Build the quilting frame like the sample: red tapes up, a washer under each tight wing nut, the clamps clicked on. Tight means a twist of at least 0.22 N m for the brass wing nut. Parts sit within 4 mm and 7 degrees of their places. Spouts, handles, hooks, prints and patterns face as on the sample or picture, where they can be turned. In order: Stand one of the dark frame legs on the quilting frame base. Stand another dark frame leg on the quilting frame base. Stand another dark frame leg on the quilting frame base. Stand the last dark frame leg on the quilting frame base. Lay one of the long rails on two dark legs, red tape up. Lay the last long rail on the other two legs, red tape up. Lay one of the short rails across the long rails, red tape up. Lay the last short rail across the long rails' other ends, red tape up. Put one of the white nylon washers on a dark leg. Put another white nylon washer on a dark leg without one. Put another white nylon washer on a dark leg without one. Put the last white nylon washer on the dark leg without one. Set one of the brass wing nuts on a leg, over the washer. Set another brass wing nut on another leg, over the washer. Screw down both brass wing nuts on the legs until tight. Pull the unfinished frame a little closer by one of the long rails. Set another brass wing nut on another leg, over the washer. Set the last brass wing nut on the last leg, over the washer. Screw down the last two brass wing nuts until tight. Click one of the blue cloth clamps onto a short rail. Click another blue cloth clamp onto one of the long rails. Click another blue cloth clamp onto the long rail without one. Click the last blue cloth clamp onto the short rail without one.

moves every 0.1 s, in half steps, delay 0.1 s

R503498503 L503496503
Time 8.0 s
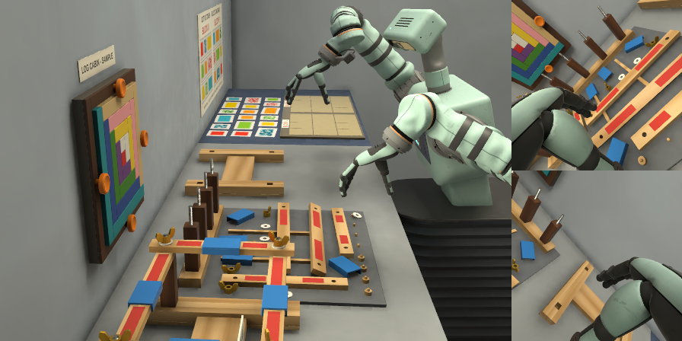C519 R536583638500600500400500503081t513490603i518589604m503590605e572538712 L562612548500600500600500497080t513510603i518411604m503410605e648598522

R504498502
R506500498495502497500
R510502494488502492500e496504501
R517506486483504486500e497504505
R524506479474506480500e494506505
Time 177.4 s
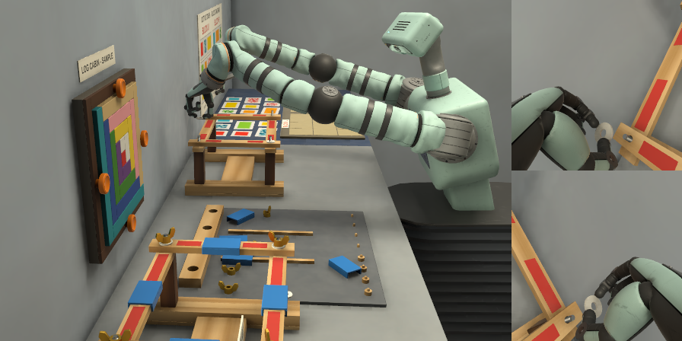C519 R463597723500600499404500472011t515522591i515554591m505538554e555575733 L460597647500600499591499459009t515477591i515447591m505463554e544577604

L514494488
hold
R513498497 L513498497
hold
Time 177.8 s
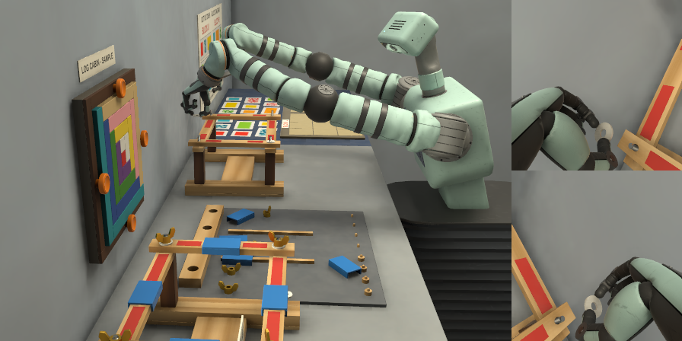C519 R464595721500600500404500472011t515522591i515554591m505538554e555575733 L461595646500600500591500459009t515477591i515447591m505463554e544576605

hold
hold
R507494496
L509494495
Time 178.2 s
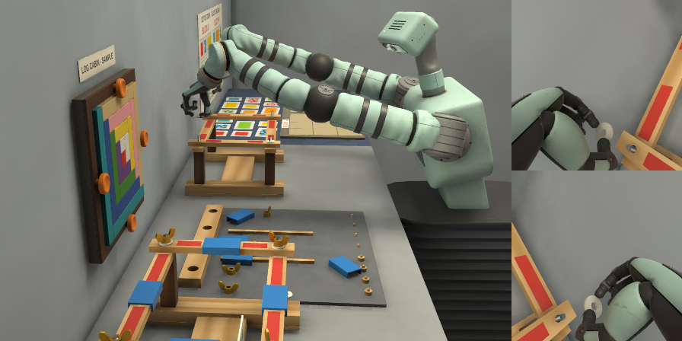C519 R463597723500600500404500472011t515522591i515554591m505538554e555575733 L460596647500600500591500459009t515477591i515447591m505463554e544577605

hold
R507500499 L506500498
R512510495 L507510496
R518520490 L509522492500498500500
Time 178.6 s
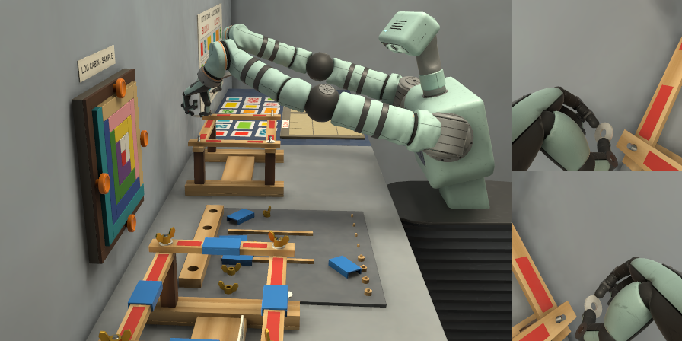C519 R463597722500600500404500472011t515522591i515554591m505538554e555576735 L460597646500600500591500459009t515477591i515447591m505463554e543577604

R518524493 L509526492
R510524496 L507524496
R506516498 L506514498
hold
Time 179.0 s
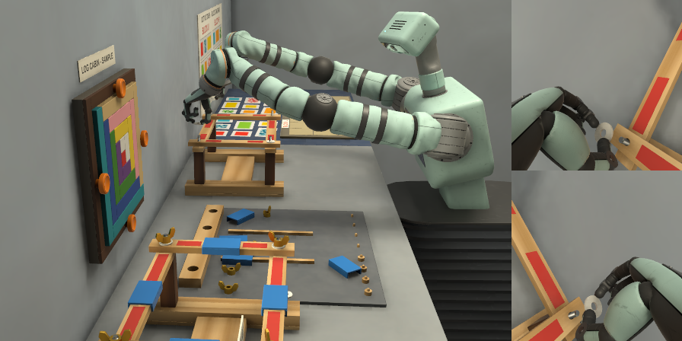C519 R465602721500600500404500472011t515522591i515554591m505538554e556580741 L461602646500600500592500460009t515477591i515447591m505463554e542582599

hold
hold
hold
hold
R507498496 L507498496
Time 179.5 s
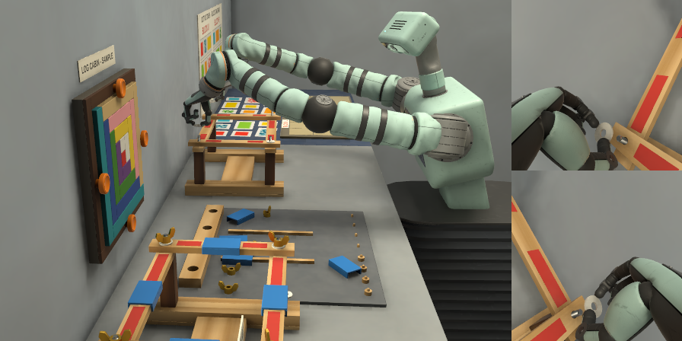C519 R465603721500600500404500472011t515522591i515554591m505538554e556581741 L461603646500600500592500460009t515477591i515447591m505463554e542582599

hold
L506496495
hold
hold
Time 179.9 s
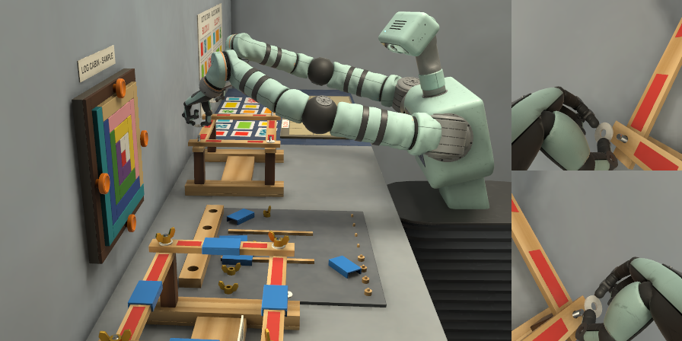C519 R466603721500600500404500472011t515522591i515554591m505538554e557581742 L461602645500600500592500460009t515477591i515447591m505463554e542582598

R500508500 L504510502
R498520501i501495498 L504522505i500504499
R500526500i501496499m500500501 L505524503i500503499m500500501
R503522500 L506522500
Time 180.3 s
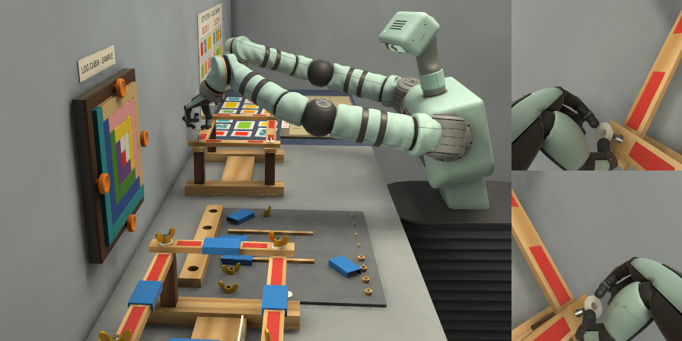C519 R465607721500600500404500472011t515522591i515554592m505538554e556583742 L461607646500600500592500460009t515477591i515447592m505463554e542585598

R506512500 L506512498t499498499
R506500498m500499501 Lm500500501
Rt499502499m500499501
Lm500501501
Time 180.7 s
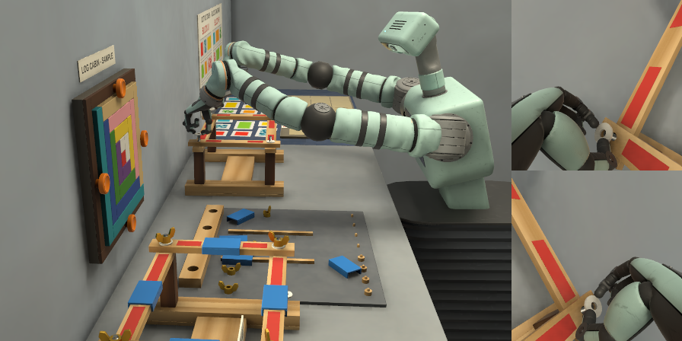C519 R465609721500600500404500472010t514523591i515554592m505537556e557584743 L461609646500600500592500460009t514476591i515447592m505463555e541586597

Rm500500501 Lm500501501
R504498499t500501499 L503498500t500499499
R504498499 L503500500m500500501
R504502499m500500501 L504504499
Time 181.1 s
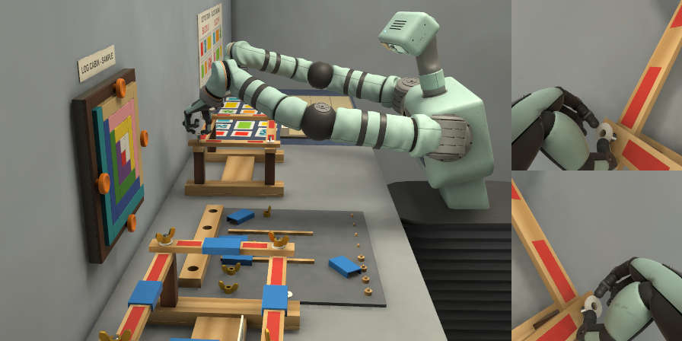C519 R465609721500600500404500472010t514522591i515554592m505537556e557584743 L461609646500600500592500460009t514477591i515447592m505463556e541586597

R504506499 L506506498
hold
hold
Rt501502499
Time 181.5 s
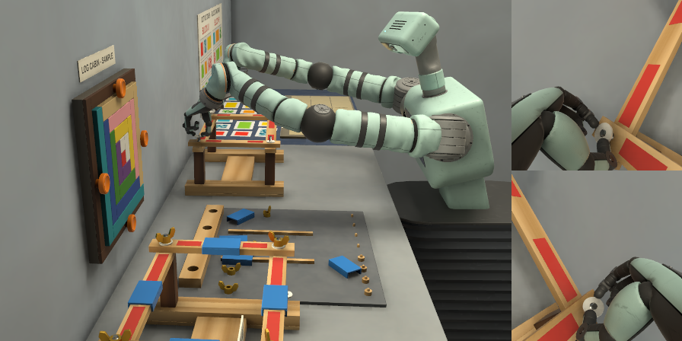C519 R465610721500600500404500472010t514523591i515553592m505537557e557585743 L461610646500600500592500460009t514477591i515447592m505463557e541587597

hold
hold
R504500499 L504500499
R504504499 L504504499
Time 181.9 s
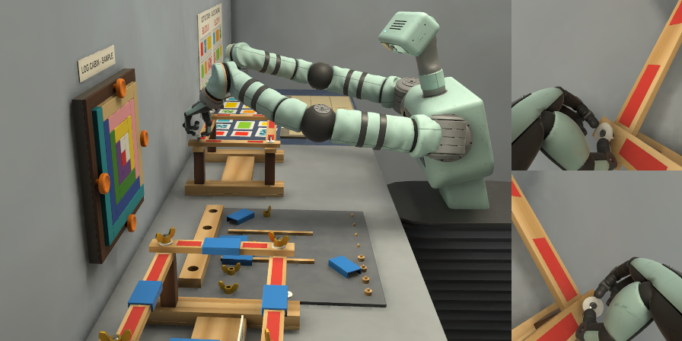C519 R465611721500600500404500472009t515523591i515553592m505537557e557585743 L461610646500600500592500460009t514477591i515447592m505463557e541587597

R504506499 L504506499
R504508499 L504508499
R504506499 L506508498
R504504499 L506506498
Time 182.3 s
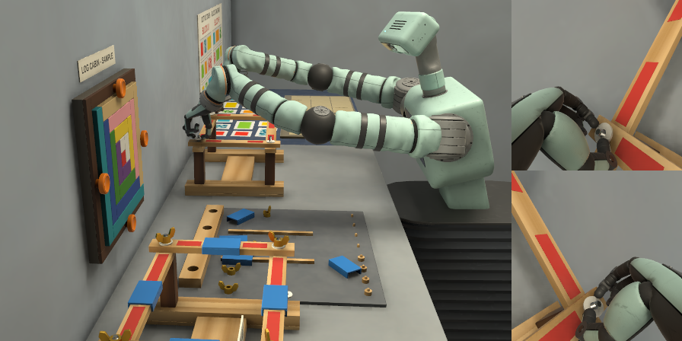C519 R465613721500600500404500472009t515523591i515553592m505537557e557586744 L461613646500600500592500460009t514477591i515447592m505463557e541588596

R506502498
hold
hold
hold
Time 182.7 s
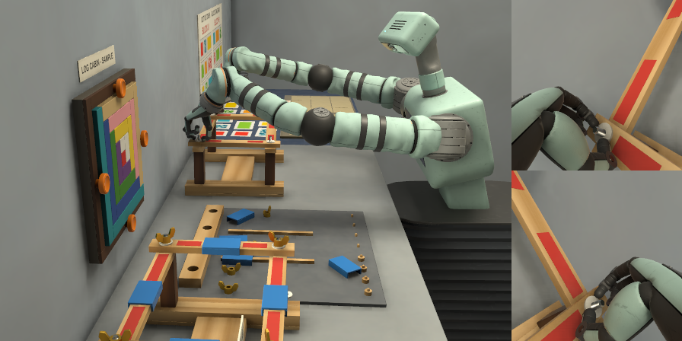C519 R465614721500600500404500472009t515523591i515553592m505537557e557587744 L461613646500600500592500460009t514477591i515447592m505463557e541589596

Ri500498499 Li500501500
Rt500501500i500499500 L504498499t501500500i500501500
Rt500499500i500501500 Lt500501500i500499500
Rt500498500i500502500 Lt500502500i500498500
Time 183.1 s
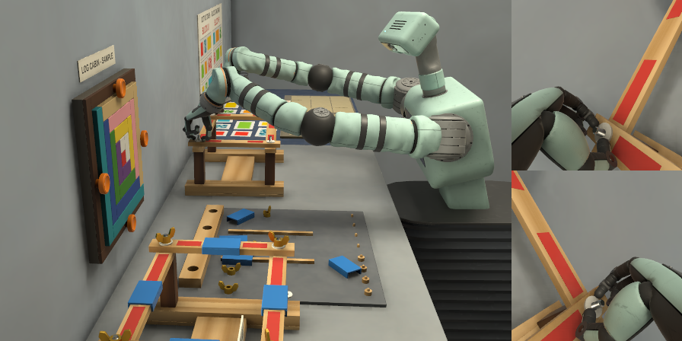C519 R465614721500600500404500472010t515523591i515554592m505537557e557587744 L461613646500600500592500460009t515477591i515446592m505463557e541589596

Rt500497500i500503500 Lt499503500i499497500
Rt499494500i499507500m500500502 Lt499506500i499493500m500500502
Rt499496500m500500504 Lt499504500m500500504
Lm500500504
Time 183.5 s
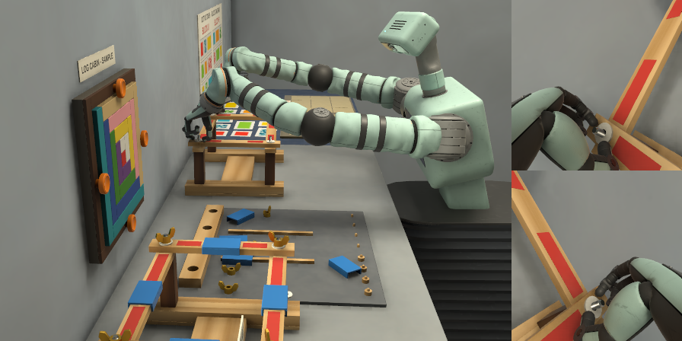C519 R465614721500600500404500472017t514518591i514559592m505537559e557587744 L461613646500600500592500460017t514482590i514441592m505463558e541589596

Rm500500503 Lm500500503
Rm500500502 Lm500500502
R503482497 L505482496
R503454497 L505456496
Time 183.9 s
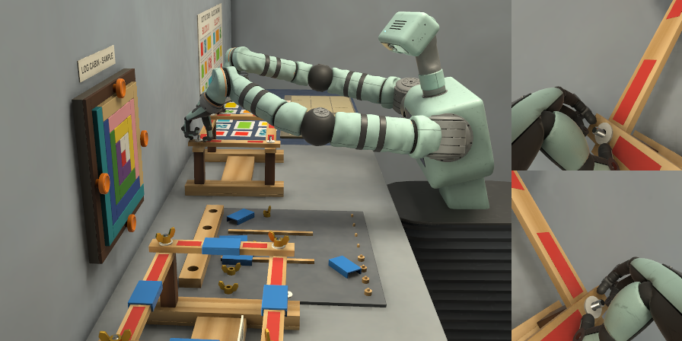C519 R465612721500600500404500472019t514518591i514561592m505537562e557586744 L461612646500600500592500460018t513482590i514439592m505463562e541588596

R504440499 L506440498
R507442499 L507440499
R506458498 L506458500
R504480499 L504480499
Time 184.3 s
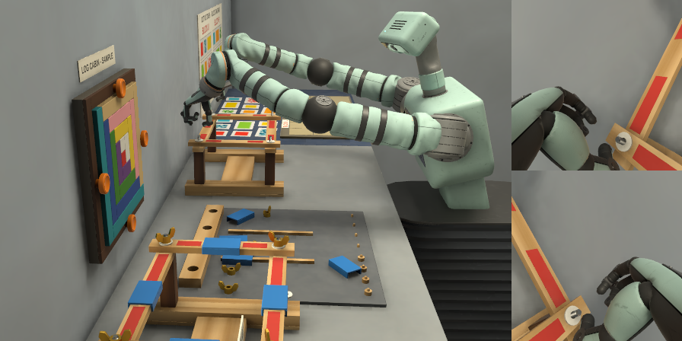C519 R465601721500600500404500472019t514518591i514561592m505537562e556580739 L461601646500600500592500460018t513482590i514439592m505463562e542581601

hold
hold
hold
L518500471501498502500t500502500i500498499
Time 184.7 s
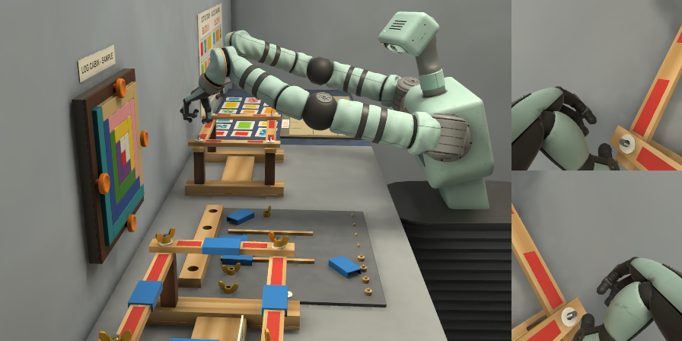C519 R465601721500600500404500472019t514518591i514561592m505537562e556580739 L461600646500600500592500460018t513482590i514439592m505463562e542580601

R506496498 L528504444501496502500
L534508420500496500500e502524405
L539510408499494498500e513518399
L541510404500494497500
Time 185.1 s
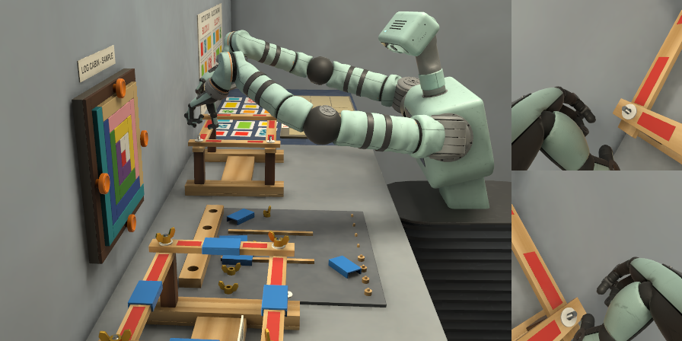C519 R465601721500600500404500472019t514518591i514561592m505537562e556579739 L467602631499600500593501463021t513484590i514437591m505463562e543586579

L541510406502494499500
L541510406500494500500
L541510404499494498500
L541510404500494497500
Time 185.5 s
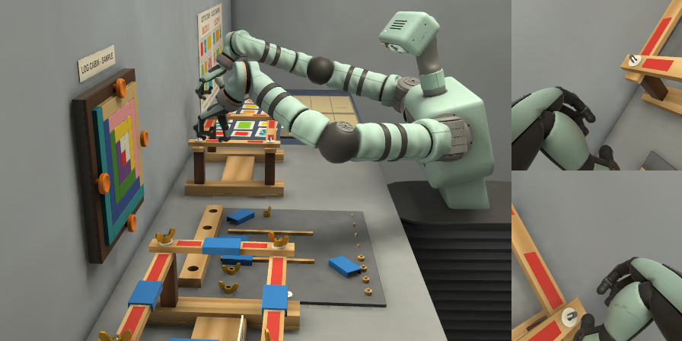C519 R465601721500600500404500472019t514518591i514561592m505537562e556580739 L476605610499600500595501468021t513484590i514437591m505463562e551589558

L541510404500494497500
L539510405500494497500
L539508405499494498500
L541508406500494500500
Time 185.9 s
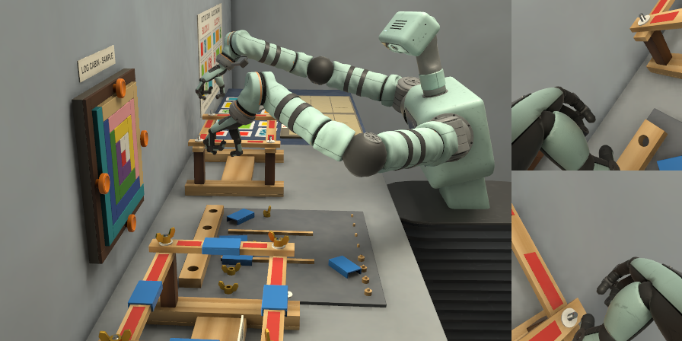C519 R465601721500600500404500472019t514518591i514561592m505537562e556580739 L484608589499600500596501472021t513484590i514437591m505463562e563590542

L539510408500492500500
L539510408499492498500
L539508408499494498500
L539508408500494500500
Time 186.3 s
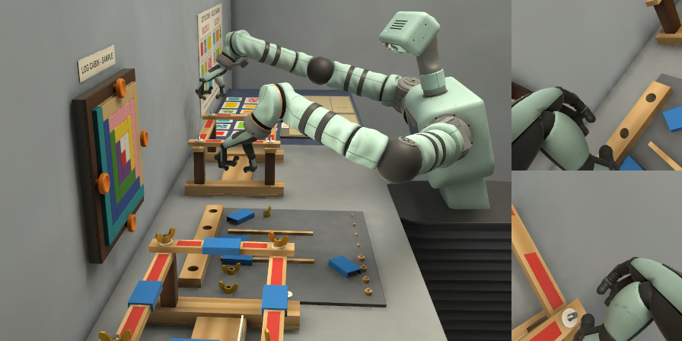C519 R465601721500600500404500472019t514518591i514561592m505537562e556580739 L492611568499600500597501477021t513484590i514437591m505463562e579588530

L540508409502494499500
L540508409499494498500
L540508409499494498500
L539508411500494500500
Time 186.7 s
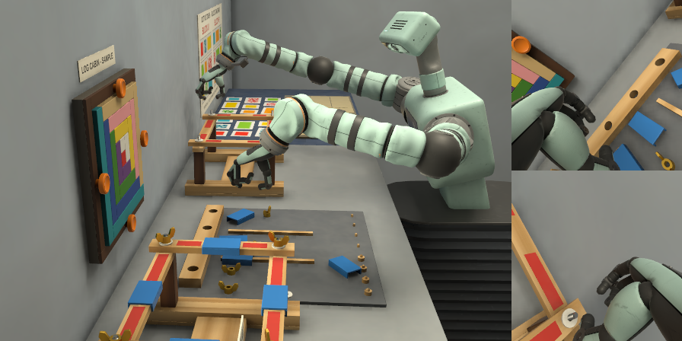C519 R465601721500600500404500472019t514518591i514561592m505537562e556580739 L501613547500600500598501482021t513484590i514437591m505463562e595581525

L538508409500494500500
L539508408499494498500
L540510409499494498500
L540514409500494500500
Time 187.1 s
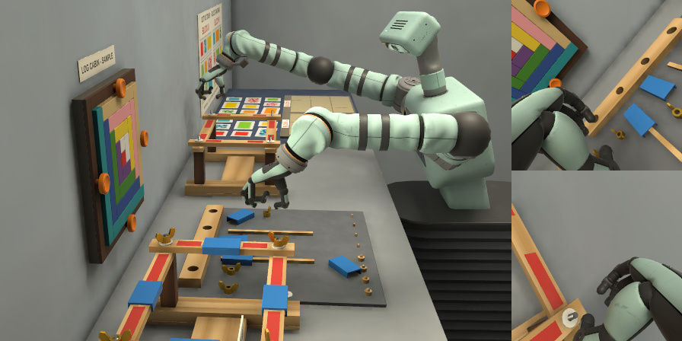C519 R465601721500600500404500472019t514518591i514561592m505537562e556580739 L509616526500600500599500486021t513484590i514437591m505463562e606571525

L539522413498494501500
L535540422497494500500
L530556434499494498500
L522566455500494500500
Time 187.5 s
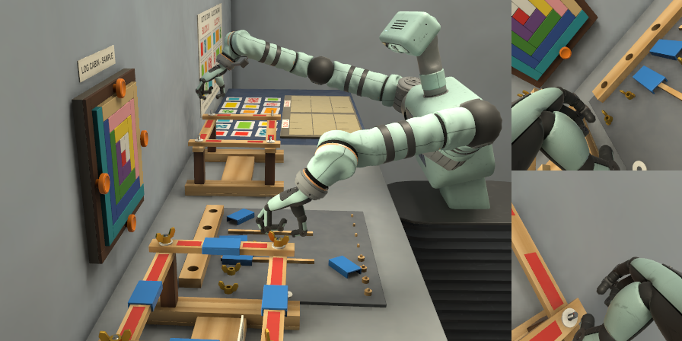C519 R465601721500600500404500472019t514518591i514561592m505537562e556580739 L516626509499600501600501491021t513484590i514437591m505463562e608569526

L513570478500494500500
L508560493
L504542502497498500500
L503520503
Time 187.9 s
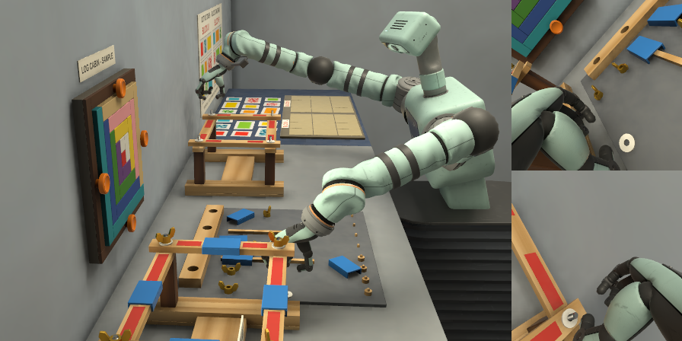C519 R465601721500600500404500472019t514518591i514561592m505537562e556580739 L517639505500600500600500494021t513484590i514437591m505463562e607572525

L503504503
hold
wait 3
L503494503
L501494504
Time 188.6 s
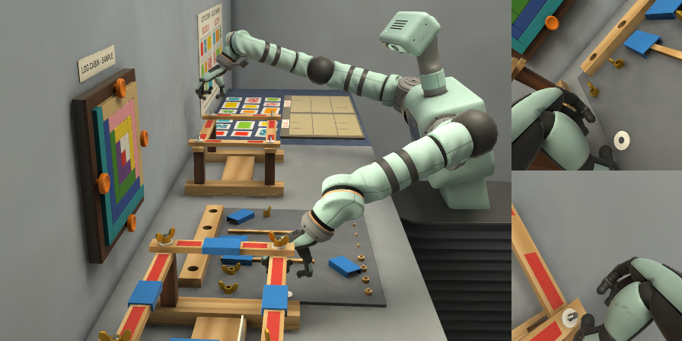C519 R465601721500600500404500472019t514518591i514561592m505537562e556580739 L517640505500600500600500494021t513484590i514437591m505463562e607573524

hold
hold
L500522506
L498546507500502500500
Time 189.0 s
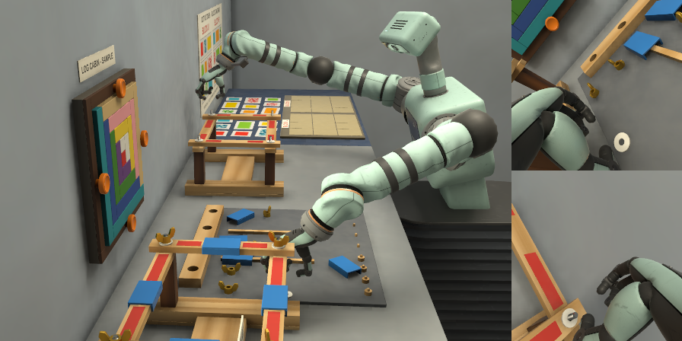C519 R465601721500600500404500472019t514518591i514561592m505537562e556580739 L517643506500600500600500494021t513484590i514437591m505463562e606574524

L498548504
L501538502
L504518502
L504502502
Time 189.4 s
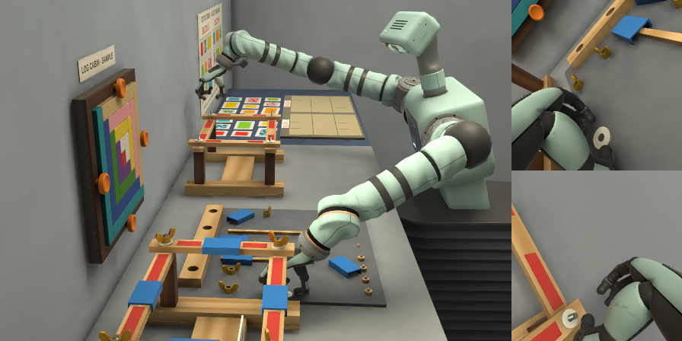C519 R465601721500600500404500472019t514518591i514561592m505537562e556580739 L516651506500600500600500493021t513484590i514437591m505463562e604578523

Li500500501
hold
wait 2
Lt501495500i501505500
hold
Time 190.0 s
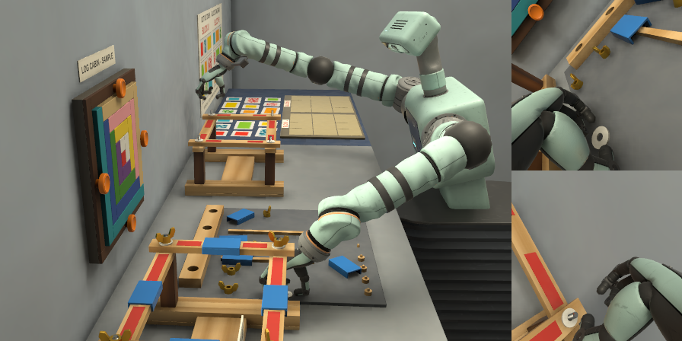C519 R465601721500600500404500472019t514518591i514561592m505537562e556580739 L516651507499600500600501493020t514484590i514438591m505463562e604578523

hold
Li500505500
Lt500498500
Li500504501
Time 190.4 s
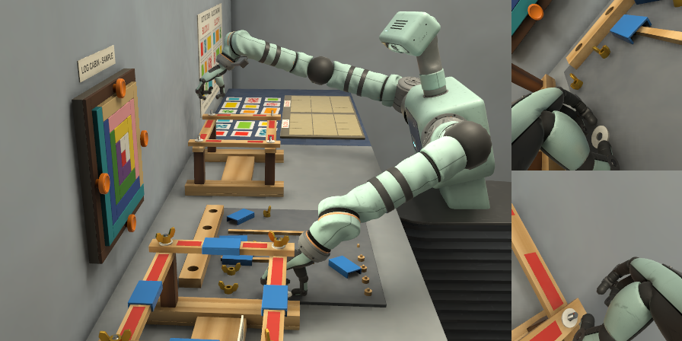C519 R465601721500600500404500472019t514518591i514561592m505537562e556580739 L516651507500600500600500493013t514479590i514444591m505463562e604578523

Lt500497500i500504501
Lt500497500i500504501
Lt500497500i500505500
Lt500500499i500501499
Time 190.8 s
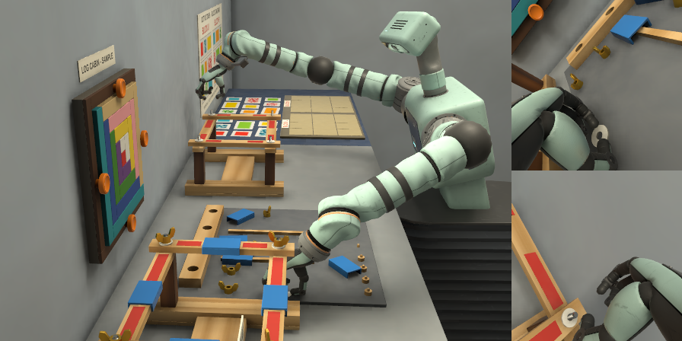C519 R465601721500600500404500472019t514518591i514561592m505537562e556580739 L516651507500600500600500493009t514477591i515446592m505463562e604578523

Lt500498498i500503498m500500498
Lt501497498i501503498m500500497
Lt501496499i501504499
Lm500500497
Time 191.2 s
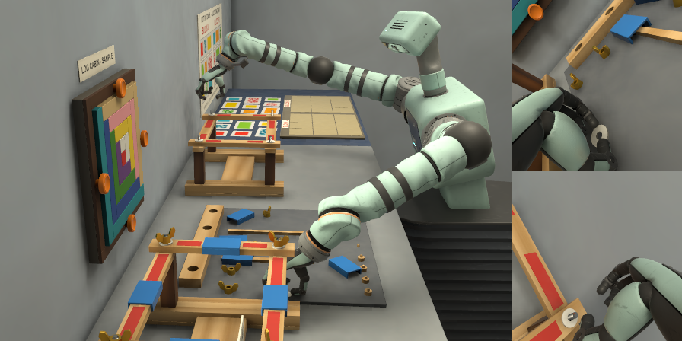C519 R465601721500600500404500472019t514518591i514561592m505537562e556580739 L516651506500600500600500493009t515477590i515446591m505463559e604578523

Lt500497499m500500497
hold
hold
L504492502m500500498
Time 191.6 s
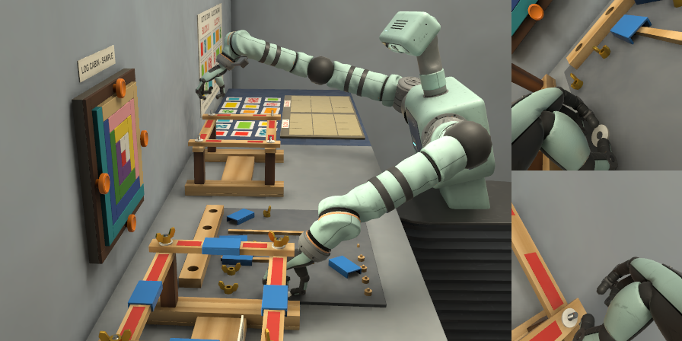C519 R465601721500600500404500472019t514518591i514561592m505537562e556580739 L516651506500600500600500493009t515477591i515446592m505463557e604578523

L504484502
L501478502
L501478502
L504476502
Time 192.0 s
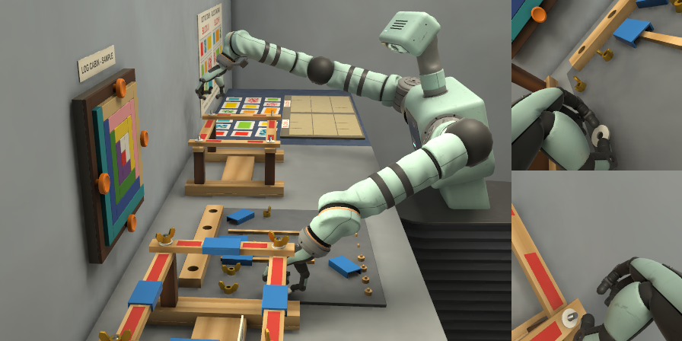C519 R465601721500600500404500472019t514518591i514561592m505537562e556580739 L516648506500600500600500493009t515477591i515447592m505463555e605576523

L504476502
L501474502
L501474502
hold
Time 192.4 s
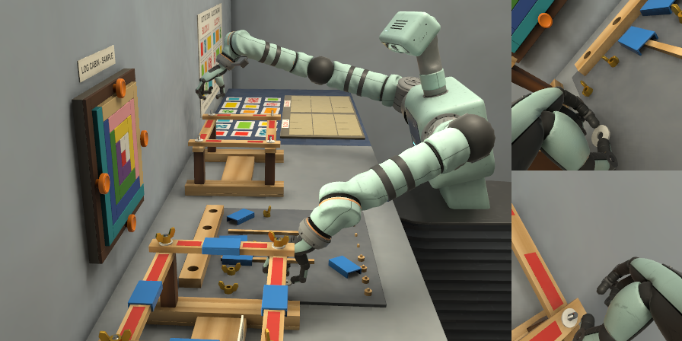C519 R465601721500600500404500472019t514518591i514561592m505537562e556580739 L516643507500600500600500493009t515477591i515447592m505463555e606574524

hold
L503496500
hold
L502494506
